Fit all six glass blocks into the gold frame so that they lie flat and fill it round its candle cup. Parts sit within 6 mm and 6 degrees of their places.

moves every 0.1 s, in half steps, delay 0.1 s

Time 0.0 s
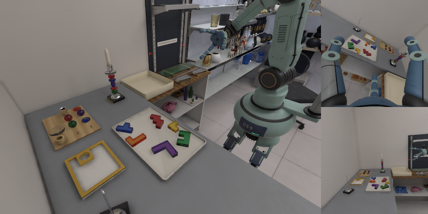C534 R562551464430521431430503572142t500418647i571541647m429541647e629490438

hold
R500496500
R500482500e500484500
R500466500e501466502
R498454499e502454501
R499448498e505454497
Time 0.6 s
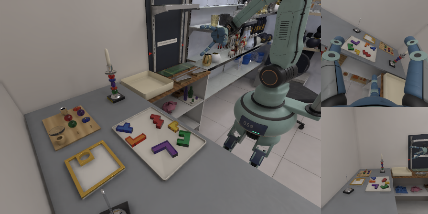C534 R562544464430520431430503572142t500418647i571541647m429541647e630484438

R501448498e504454499
R500454500499500502500e501454504
R498460499e500454506
R498462499e502454507
R500464500e502454509
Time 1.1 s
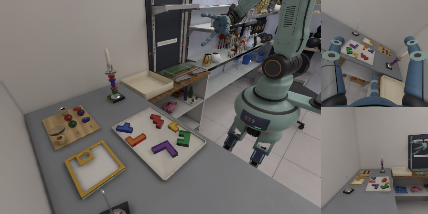C534 R562530464430520431430503572142t500418647i571541647m429541647e631472438

R500472500501500498500e501454513
R500488500e501468511
hold
R503502503
hold
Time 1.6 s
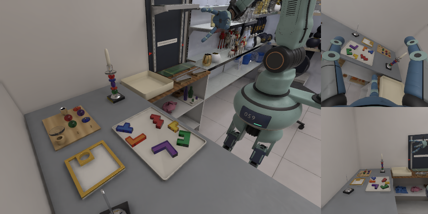C534 R562528464430521431430503572142t500418647i571541647m429541647e630465440

hold
hold
hold
hold
hold
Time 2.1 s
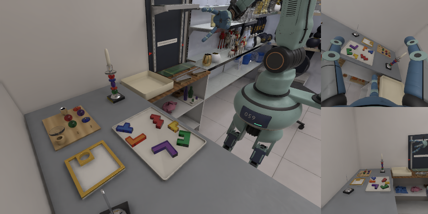C534 R562528464430520431430503572142t500418647i571541647m429541647e631465440

hold
hold
hold
hold
hold
R496512491500496494500t500502500i498499500m502499500
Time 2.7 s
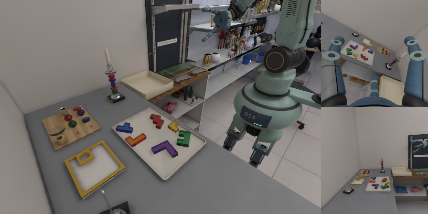C534 R562528464430520431430503572142t500418647i571541647m429541647e631465440

R494526477502492486500t500512500i490494500m510494500
R487546459503486474500i490494500m510494500
R482566439507482462500t500510499i491495499m509495499
R484578427511478455500t500507499i491495499m509495499
R491584423516476453500t500506500i490495500m510495500
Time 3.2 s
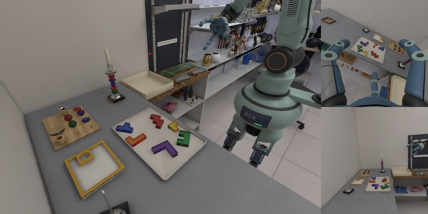C534 R560543451449541424424520562118t500432646i558533647m442533647e628466439

R499586425522476454500t500506500i489494500m511494500
R505588426530476454500t500506500i489494500m511494500
R508586429536474461500t500507500i490494500m510494500
R510586430542472464500t500508500i490494500m510494500
R507584431550472473500t500508500i490494495m510494495
